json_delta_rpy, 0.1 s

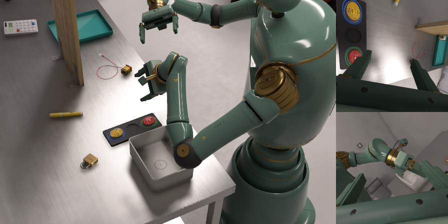R 476 -70 312, -16 98 -7, 92 12 -38, 110. L 517 50 169, 57 -29 -77, 36 -75 55, 78. Camera 287 1333 1340, 7 -71 -70, -99 -13 3

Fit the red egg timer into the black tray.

{"done": true}
